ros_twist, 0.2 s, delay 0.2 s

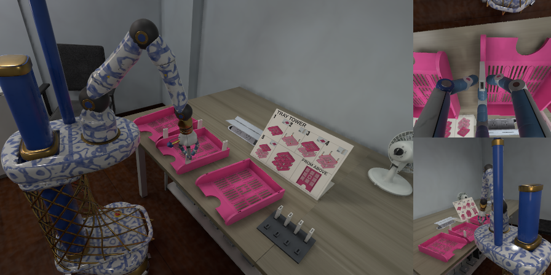R 430 -140 108, 19 3 -98, 36 93 9, 16, tips 0 -17 146, 15 9 146, -12 8 145. Base. Camera 47 -951 822, 41 72 -56, 89 -44 10

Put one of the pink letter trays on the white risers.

twist: {linear: {x: 0.001, y: 0.003, z: 0.111}, angular: {x: 0.00, y: 0.00, z: 0.00}}
gripper: {position: 0.026}
thumb: {thumb_x: 0.000, thumb_y: -0.009, thumb_z: 0.002}
index: {index_x: 0.006, index_y: 0.002, index_z: -0.001}
middle: {middle_x: -0.008, middle_y: 0.005, middle_z: 0.001}
cmd_vel: {linear: {x: 0.000, y: 0.000}, angular: {z: 0.00}}
